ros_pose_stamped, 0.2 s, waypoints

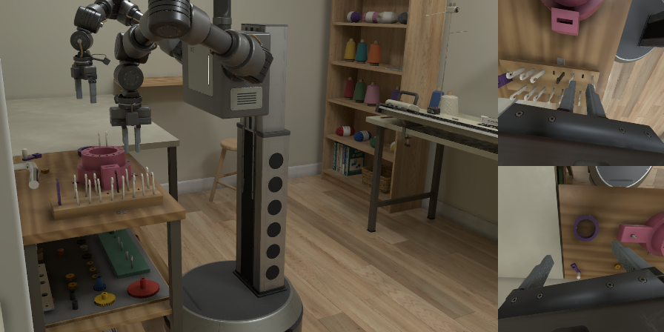R 458 -328 219, 0 0 -100, -24 97 0, 110. L 435 206 149, 0 -1 -100, -99 12 0, 20. Base. Camera 807 1631 531, -45 -85 -29, -88 47 2
right_pose: {position: {x: 0.4581, y: -0.3280, z: 0.2194}, orientation: {x: -0.118, y: 0.993, z: -0.001, w: 0.001}}
right_gripper: {position: 0.1100}
left_pose: {position: {x: 0.4347, y: 0.2057, z: 0.1492}, orientation: {x: 0.662, y: -0.750, z: 0.004, w: 0.003}}
left_gripper: {position: 0.0200}
base: {forward: 0.0000, left: 0.0000, turn_left: 0.000}

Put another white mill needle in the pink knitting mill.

right_pose: {position: {x: 0.4576, y: -0.3284, z: 0.2197}, orientation: {x: -0.119, y: 0.993, z: 0.002, w: -0.002}}
left_pose: {position: {x: 0.4295, y: 0.2850, z: 0.1147}, orientation: {x: 0.666, y: -0.746, z: 0.000, w: 0.000}}
base: {forward: 0.0008, left: 0.0000, turn_left: -0.001}
